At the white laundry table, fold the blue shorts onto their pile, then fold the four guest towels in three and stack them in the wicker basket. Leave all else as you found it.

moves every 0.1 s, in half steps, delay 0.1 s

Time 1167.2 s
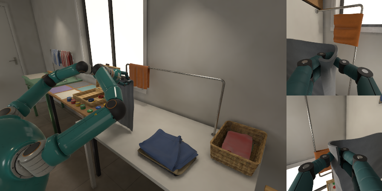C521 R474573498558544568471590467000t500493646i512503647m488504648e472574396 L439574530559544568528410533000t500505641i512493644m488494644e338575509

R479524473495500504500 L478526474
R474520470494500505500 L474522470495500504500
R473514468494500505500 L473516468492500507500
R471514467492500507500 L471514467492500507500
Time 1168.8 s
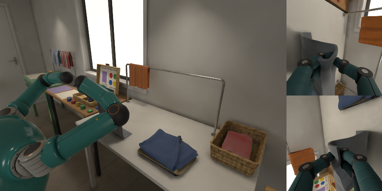C521 R452595472549565558457576451000t500493646i512503646m488504648e475576387 L416597504550564559541423549000t500504641i512493644m488494644e329576512

R482526479494500505500 L482524476493500504500
R482524479495500504500 L482524479494500505500
R483522480495500504500 L484524482497500505500
R486520483495500504500 L486522483495500504500
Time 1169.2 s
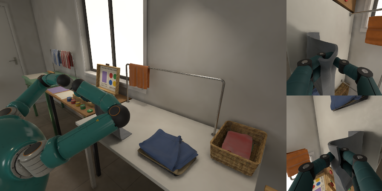C521 R448601467547568556455573449000t500493646i512503646m488504648e476577387 L412603499548568556544427552000t500504641i512493644m488494644e328577512

R488518486494500502500 L488518484495500504500
R492510491 L492510491497500503500
R497504497498500501500
hold
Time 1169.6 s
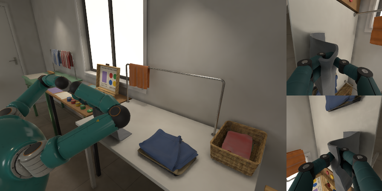C521 R445605464546571553454571446000t500493646i512503646m488504648e476577387 L409607496546570554545429554000t500504641i512493644m488494644e328577513

L500500500
hold
hold
hold
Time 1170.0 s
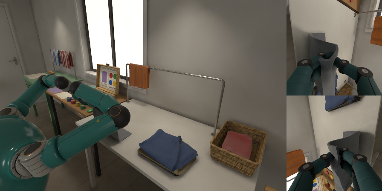C521 R445605464546571553454570446000t500493646i512503646m488504648e476577387 L409607496546571554545429554000t500504641i512493644m488494644e328577513

hold
hold
hold
hold
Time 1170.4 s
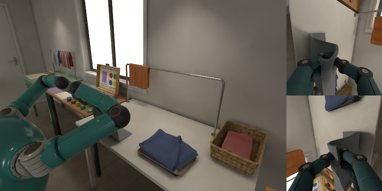C521 R445605464546571553454570446000t500493646i512503646m488504648e476577387 L409607496546571554545429554000t500504641i512493644m488494644e328577513

hold
R505504512 L506504510
R512508524 L512508524
R516512531 L515514532
R517514533 L516516534498500501500
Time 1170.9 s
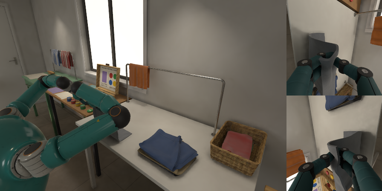C521 R447606466546571553454570446000t500493646i512503646m488504648e476578388 L411607498546571554546429554000t500504641i512493644m488494644e328579513

R519516534500498500500 L519516534
R520520533498498501500 L519518534
R523522533 L520522533498500501500
R523524530 L523526533
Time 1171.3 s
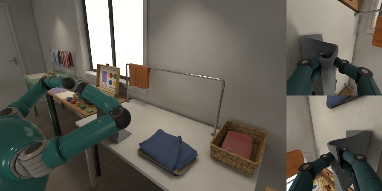C521 R451610474545572553453570445000t500493646i512503646m488504648e477582391 L415611505545572553546430555000t500504641i512493644m488494644e327582515

R525530529498500501500 L526530530498502501500e505512503
R525534529 L525534529
R525536529498500501500 L522536529498500501500
R523538527498500501500 L522538529
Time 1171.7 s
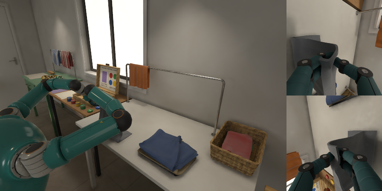C521 R456616481544573552453569444000t500493646i512503646m488504648e477586393 L420618512545573552547431555000t500504641i512493644m488494644e329585516

R523540527e502516506 L523542527498500501500
R526540528498500501500 L523540527
R523540527 L522540529498500501500
R523540527498500501500 L522538529498500501500
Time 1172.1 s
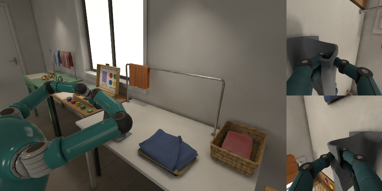C521 R461625487544574551452567444000t500493646i512503646m488504648e478590395 L425626518544574551548433556000t500504641i512493644m488494644e332590516

R523536527498500501500 L521536527498500501500
R524534524498500501500 L522534526498500501500
R521532524 L521536524
R520532523498500501500 L520534523498500501500
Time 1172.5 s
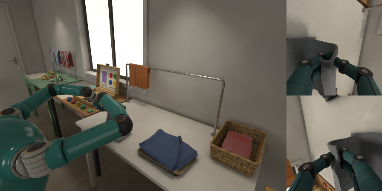C521 R467633493543575550452566443000t500493646i512503646m488504648e478595398 L430635524543575550549434558000t500504641i512493644m488494644e335595517

R518532521498500501500 L517532523
R517528520 L515528521
R516526518498500501500 L514526517
R514522517 L513522515498500501500
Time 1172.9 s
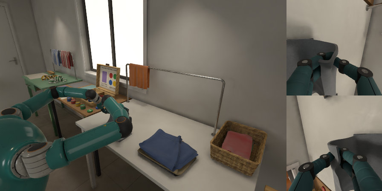C521 R470640498542576550451565442000t500493646i512503646m488504648e477599400 L434642529542576549549435558000t500504641i512493644m488494644e338599517

R508512509 L506512510
R501504502
hold
hold
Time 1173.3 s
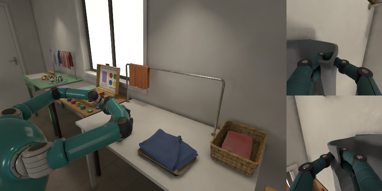C521 R472643500542576549451564442000t500493646i512503646m488504648e477600402 L436645531542577549549436559000t500504641i512493644m488494644e339601516

hold
R493506492 L495504494
R487510485502500499500 L488508486502500499500
R485514479 L484512482503500497500
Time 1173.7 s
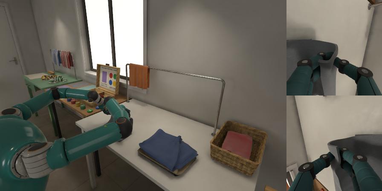C521 R472643499542576549451564442000t500493646i512503646m488504648e477600401 L436645531542577549549436559000t500504641i512493644m488494644e339601517

R483516477502500499500 L483514480
R483518477 L480518480502500499500
R480520477503500500500 L482520479502500499500
R480522477504500499500 L482520479503500500500
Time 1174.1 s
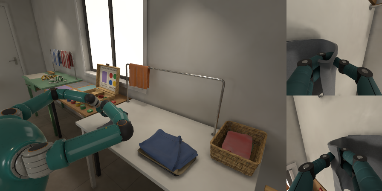C521 R468647494543575550452566442000t500493646i512503646m488504648e478602399 L432648526543575550548434557000t500504641i512493644m488494644e336602518

R480524477 L482522479503500497500
R480528477502500499500 L482526479
R480530477500500497500 L482528479502500499500
R482530479502500499500 L483528480e496508501
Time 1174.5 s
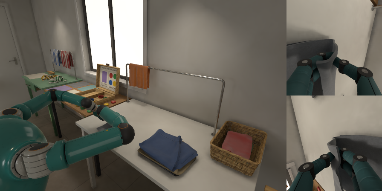C521 R464652489543574552452568444000t500493646i512503646m488504648e480605396 L428653522544573552547432556000t500504641i512493644m488494644e333605518

R483530480502500499500 L483528480503500500500e496506501
R483530480502500499500 L483526480503502497500
R482528479502500499500 L484524482
R483526480502500499500 L484522482502500499500
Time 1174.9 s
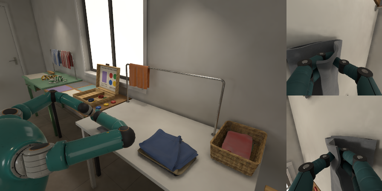C521 R460659485544572553453569445000t500493646i512503646m488504648e480608395 L424659517545572553547431554000t500504641i512493644m488494644e332607519

R484522482 L487518482
R486520483502500499500 L488518484502500499500
R488516486 L488516486
R493510492 L492508491
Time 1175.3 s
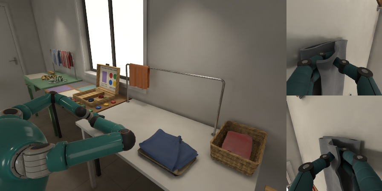C521 R456664481545571554454570446000t500493646i512503646m488504648e481611395 L421663513546571554546429554000t500504641i512493644m488494644e331610519

hold
hold
hold
R505492506t500530480i500478487m500475485 L503492503t500482489i500517491m500518491
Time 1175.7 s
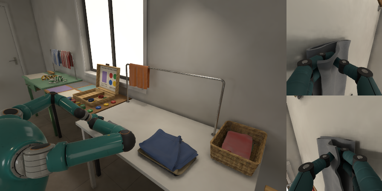C521 R455665480545571554454570446000t500493646i512503646m488504648e481612395 L420664512546571554546429554000t500504641i512493644m488494644e331611519

R509486511t500519489i500488493m500485492e498486504 L505486506t500493497i500507497m500507497
R509488511t500497498i500507499m500506498e498486504 L504486507t500509503i500493501m500493501
R505492506t500498499i500504500m500503499 L502492506t500513504i500491502m500490502
R504494505t500489500i500513500m500512499 L504494505t500521505i500484502m500483502
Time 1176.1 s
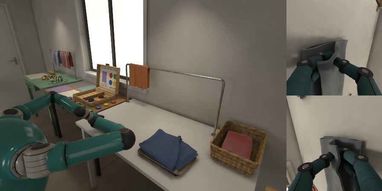C521 R457663481545571554454570446000t500492645i512506646m488507647e481610395 L421662513546571554546429554000t500507642i512491645m488491645e331610519

R504494505t500493501i500508501m500507500 L505496503t500512503i500491501m500491501
R504494505t500487500i500514500m500514499 L505494503t500511501i500489500m500489500
R503494503t500488500i500513500m500513500 L503494503t500505500i500494500m500494500
Ri500510500m500510500 Lm500496500
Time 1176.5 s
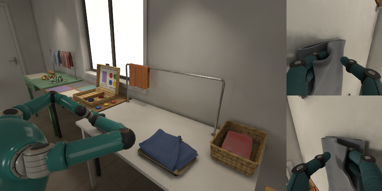C521 R458662482545571554454570446019t500482645i512518646m488517646e481610395 L422661514546571553546429554029t500524646i512478646m488478646e331609519

Ri500505500
R501500502
hold
hold
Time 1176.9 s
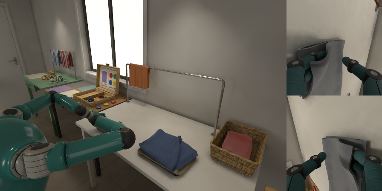C521 R458661483545571554454570446034t500474646i512525646m488525646e481609395 L422660514546571554546429554034t500526646i512475647m488475646e331609519

hold
R493500492i500501500 L493500492m500499500
R488500486497500503500t500499500m500501500 L487500485497498503500t500501500i500499500
R486500483495502504500 L483498480495498504500
R484498482495502504500 L482498479495500504500
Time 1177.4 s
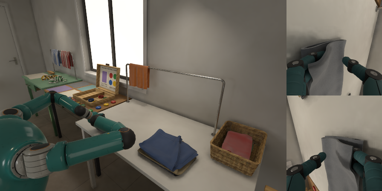C521 R457661481545572553454570445034t500474646i512525646m488525646e481609395 L420661513545572553546430555034t500526646i512475647m488475646e331609519

R484498482495500504500 L482498479494500505500
R484496482494500505500 L482498476492500507500
R484496482491500505500 L482496476492500507500
R486496481491500505500 L482496479494500505500
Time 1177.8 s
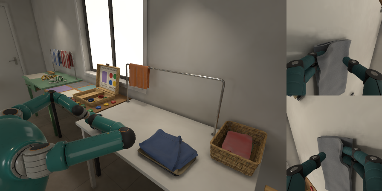C521 R453661477543575550451566443036t500473646i512526646m488526646e481608395 L416660508542576550549434558036t500527646i512474647m488475646e330607519

R486496483494500505500 L483496480494500505500
R488494486495500504500 L486494483494498505500
R493496492497500503500 L492496491
hold
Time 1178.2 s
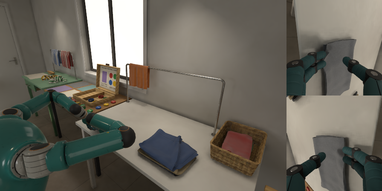C521 R450660473540579546449561440036t500473646i512526646m488526646e481607394 L412659503539579547551439561036t500527646i512474647m488474646e330606519

hold
L500500500
R501498502t500498500i500502500m500502500 L500498500t500501500i500499500m500498500
R500488503500506506500 L496490501
R500478506499514511500t500497500i500504500m500504500 L490482503t500502500i500497500m500497500
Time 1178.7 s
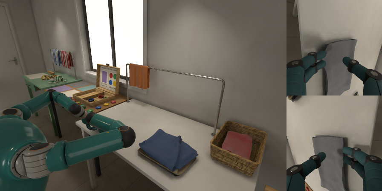C521 R450660473539580546449561439036t500473646i512526646m488526646e481607394 L412659503539580546551440561036t500527646i512474647m488474646e330606519

R498474507499516514500 L485476505t500502500
R498472507500516516500t500496500i500504500m500504500 L485476505t500503500i500497500m500497500
R498472507500518516500i500503500 L484474506
R499474508499518514500t500496500i500504500m500504500 L484474506500502500500t500503500i500497500m500497500e474476501
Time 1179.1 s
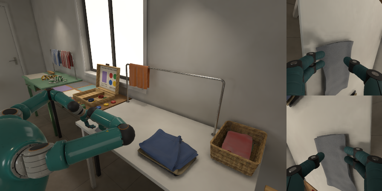C521 R450654474536583542436555446043t500470646i512530647m488530646e480604395 L409654504539579547551439561041t500529646i512471647m488471646e326603519

R498476513499518517500t500496500i500504500 L484474509
R498480513499520517500t500496500i500504500m500504500 L482474507t500503500i500496500m500497500
R500488513499522517500t500496500i500504500m500504500 L482474507t500503500
R499492514499522517500t500496500i500504500m500504500 L482474507502500499500t500504500i500496500m500496500
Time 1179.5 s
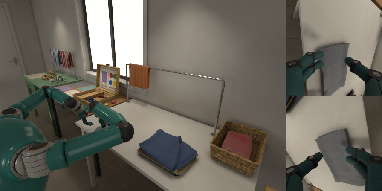C521 R449649476531588536423546456051t500465646i512534646m488533646e479602398 L406648505539579546552439560047t500532646i512469647m488469646e321598519

R496496517497526515500t500495500i500505500m500505500 L482476510m500497500
R497498518497528515500 L481476511t500503500i500497500m500496500
R497500521497530515500t500495500i500505500m500506500 L479478510
R498500523499532514500i500504500m500504500 L479478510t500503500i500497500m500497500
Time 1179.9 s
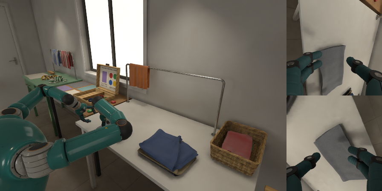C521 R448648480526592528411534471061t500460646i512538646m488538646e477603403 L402643507540579547551438560054t500536646i512465647m488465646e315595519

R497498524499530514500t500494500i500506500m500506500 L479478513
R497500527497530515500t500496500i500504500m500503500 L479478513t500503500i500497500m500497500
R495500528496532514500t500494500i500506500m500506500 L479480513502500499500
R497500527496532514500t500497500i500504500m500504500e479494528 L478480514t500503500i500497500m500497500
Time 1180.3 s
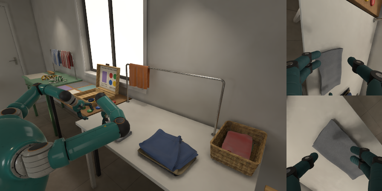C521 R448648485521595521403523493071t500455646i512544647m488544646e473604409 L397638510540579547551438560059t500539646i512463647m488463646e309593518

R497500527497530515500t500494500i500507500m500507500 L476480512
R497500527497530515500t500497500i500504500m500504500 L476480512t500503500i500497500m500497500
R495500528497532515500t500493500i500506500m500506500 L478482514
R494500526497530515500t500497500i500503500m500503500 L479482515500500497500t500503500i500497500m500497500
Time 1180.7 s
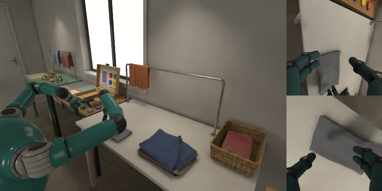C521 R447648491515598514402512516083t500450646i512550647m488549646e468603415 L392634513540578548551437559064t500541646i512460647m488460646e301591517

R492504525498530513500t500493500i500506500m500506500 L478482514
R492508525495532510500t500498500i500502500m500502500 L478484514t500503500i500497500m500497500
R491514526494532508500t500494500i500507500m500507500 L478486514m500498500
R489522528494530508500t500498500i500502500m500502500 L479486515t500502500i500497500m500498500
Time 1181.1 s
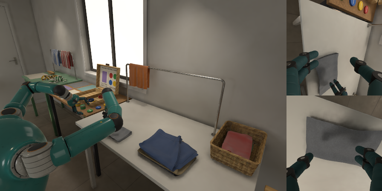C521 R445649497507599508408504539093t500444646i512554647m488554647e463604422 L387630516541577548550437559070t500544646i512458647m488457646e294589515

R491528523494528508500t500493500i500507500m500507500 L479488515i500498500m500498500
R493530519494528508500t500498500i500502500m500502500 L478488514502500499500t500502500i500498500m500498500
R495532512495524507500t500495500i500506500m500506500 L479490513m500498500
R497532505498516504500 L481490514t500503500i500498500m500498500
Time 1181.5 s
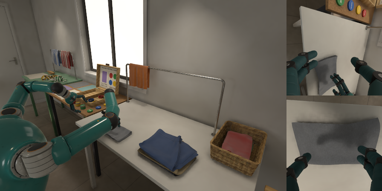C521 R443655502502600501419501559103t500439646i512560647m488560647e455607428 L382627519542577548550436559074t500546646i512455647m488455646e287588512

R500536500498508501500i500503500m500503500 L482490513t500502500m500498500
R502540499 L482492513t500502500i500497500m500498500
R501540502 L483494514i500498500
R500538500 L485494513
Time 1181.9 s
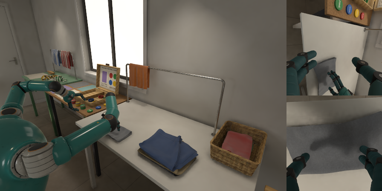C521 R443662502500600500424500565109t500436646i512563647m488563647e454611429 L378625522542577549550436558078t500548646i512453647m488453646e282588509

R500524500 L490498506m500499500
hold
L500500500
hold
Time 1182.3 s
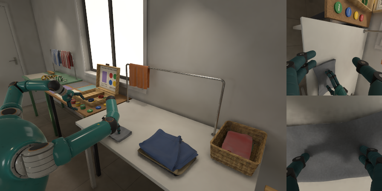C521 R443668502500600500424500565109t500436646i512563647m488563647e455614429 L376624524542577549550436558079t500549646i512452647m488452646e279588508

R500500500
R500502500
hold
R500504500
R500504500
R500504500
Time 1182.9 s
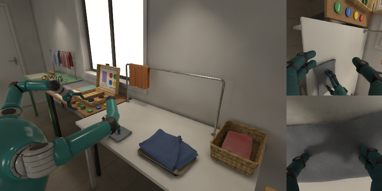C521 R443668502500600500424500565109t500436646i512563647m488563647e455615429 L376624524542577549550436558079t500549646i512452647m488452646e279588508

R500504500
hold
hold
R500502500500498500500
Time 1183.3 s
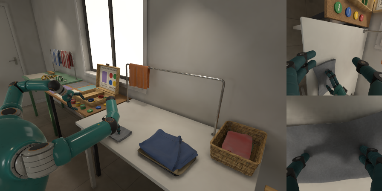C521 R443669502500600500424500565110t500436646i512563647m488563647e455615428 L376624524542577549550436558079t500549646i512452647m488452646e279588508

R500502500500492500500i500500499
R502502499500486500500t500500499
R500504497500480500500
R502504496500478500500
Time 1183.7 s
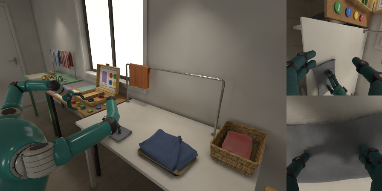C521 R443669502500600500419500559110t500436645i512563646m488563647e455615428 L376624524542577549550436558079t500549646i512452647m488452646e279588508

R503502497500478500500
R503502497500478500500
R502504496499476498500i500499501
R502504496499476498500t500500501
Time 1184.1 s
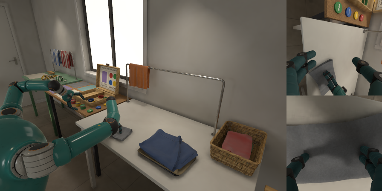C521 R443669501500600501411499545110t500436645i512564646m488563647e456615427 L376624524542577549550436558079t500549646i512452647m488452646e279588508

R502502496500476500500
R502504496498474501500
R503504495497472500500
R502504493499472498500m500500499
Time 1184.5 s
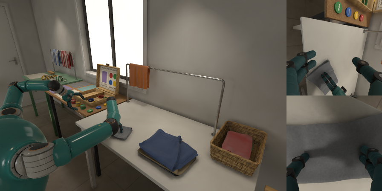C521 R443669501499600500404499527110t500436646i512564646m488563647e457616427 L376624524542577549550436558079t500549646i512452647m488452646e279588508

R502504493500472500500
R503504495500472500500
R502504496499472498500
R500504494499472498500i500498501
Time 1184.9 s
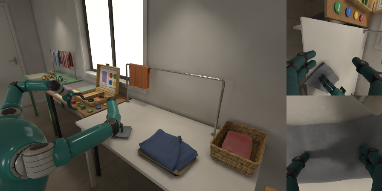C521 R443669499500600500400500507110t500436646i512564646m488563646e458616426 L376624524542577549550436558079t500549646i512452647m488452646e279588508

R500504494500472500500m500500501
R502504493500470500500
R502504493500470500500
R502504493499472498500
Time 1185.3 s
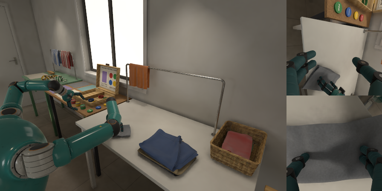C521 R443669498500600500401500485110t500436646i512563647m488563646e459616425 L376624524542577549550436558079t500549646i512452647m488452646e279588508

R502504493499472498500
R499504493500472500500
R499504493500472500500
R501504492499472498500i500499500
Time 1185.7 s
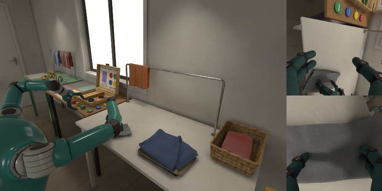C521 R443669497499600500406500465110t500436646i512563647m488563647e460616424 L376624524542577549550436558079t500549646i512452647m488452646e279588508

R501504492499472498500
R501504492500472500500
R501504492500474500500
R499504493500476500500i500499500m500501500
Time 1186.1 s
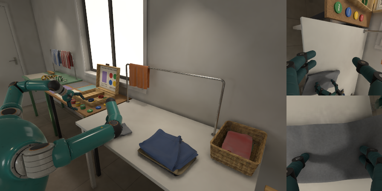C521 R443669495500600500415500447110t500436646i512563647m488563647e461616423 L376624524542577549550436558079t500549646i512452647m488452646e279588508

R498504491500476500500
R498504491500476500500
R499504493499476498500
R499504493499478498500
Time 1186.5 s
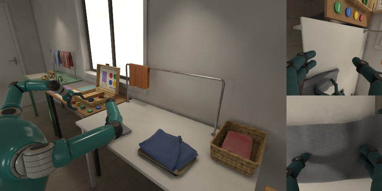C521 R443669494499600500426500433110t500435646i512562647m488563647e463616422 L376624524542577549550436558079t500549646i512452647m488452646e279588508

R499504493500480500500
R499504493500482500500
R499504496500488500500
Ri500500499
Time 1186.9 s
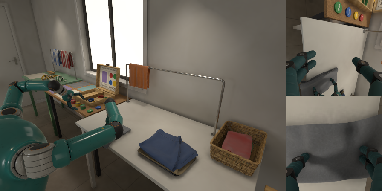C521 R443669492500600500436500423110t500435646i512562647m488563647e463617421 L376624524542577549550436558079t500549646i512452647m488452646e279588508

Ri500501500
Rt500501499
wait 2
Rt500501500
hold
R500498500502500499500t500502501i500499500m500499500
R500480497505500496500
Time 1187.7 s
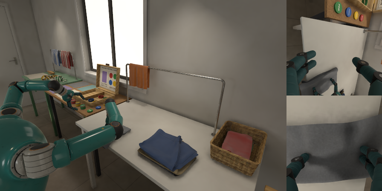C521 R443669492500600500437499423110t500436645i512563647m488563647e463617421 L376624524542577549550436558079t500549646i512452647m488452646e279588508

R499462496508502493500
R496454493509502492500t500508501i500494501m500495501
R492456491511502491500t500515502i500489502m500489502
R491466489514502488500t500501500i500497500m500497500
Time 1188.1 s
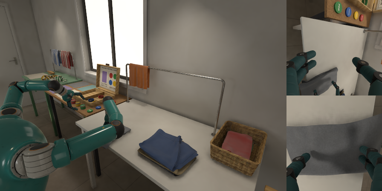C521 R442662491504600504436506423106t500439646i512562647m488562647e465613419 L376624524542577549550436558079t500549646i512452647m488452646e279588508

R487478485517502486500t500503500i500496500m500496500
R481484474518500484500t500513500i500488500m500489500
R474488467520500483500t500500499i500498499m500498499
R470490462521500482500t500499500i500498500m500499500
